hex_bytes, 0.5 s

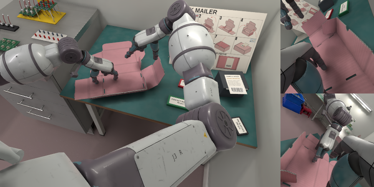R 6 583 625, -16 98 13, -98 -15 -9, 80, tips 22 -9 153, 21 127 154, 8 55 93. L -178 717 595, -2 99 10, -97 0 -25, 50, tips 21 -9 153, 21 -105 155, 9 -54 91. Base. Camera 740, 0 82 58, 100 0 0

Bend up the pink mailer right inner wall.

8008008008008008009458078E68048027248038008008008008008008008008007FB80982A8008097CE80180080181A800800800
